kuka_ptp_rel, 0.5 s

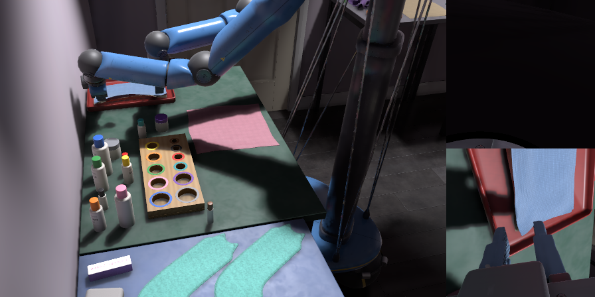R joints -51 53 35 -29 -95 13, 543 182 869, 30 -40 -87, 52 -69 50, 30. L joints 20 36 62 38 -86 18, 696 298 868, 39 -51 -77, 46 -61 64, 30. Torso joints 637. Base. Camera -160 1284 1565, 31 -74 -60, -92 -39 1

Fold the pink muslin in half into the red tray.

R: PTP_REL {A1 -0.02, A2 0.16, A3 -1.04, A4 0.02, A5 0.79, A6 0.46}
L: PTP_REL {A1 0.02, A2 -0.16, A3 -0.49, A4 0.03, A5 0.53, A6 -0.45}
SET_torso({t1 14.8})
